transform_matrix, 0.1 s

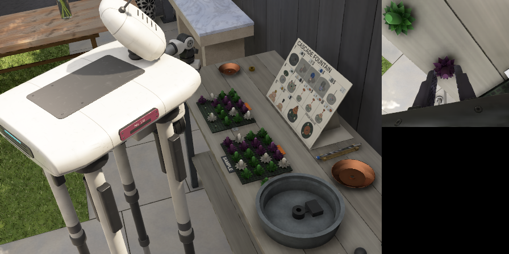R 696 352 865, 1 0 -100, 52 -86 1, 30. Base. Camera -524 -981 1959, 53 60 -60, 69 -72 -10
matrix: 0.856 0.517 0.006 0.696 0.517 -0.856 -0.004 0.352 0.004 0.006 -1.000 0.865; gripper: 0.030
base: 0.000 0.000 0.000

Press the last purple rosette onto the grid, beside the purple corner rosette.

matrix: 0.855 0.518 0.008 0.696 0.518 -0.855 -0.002 0.352 0.006 0.005 -1.000 0.863
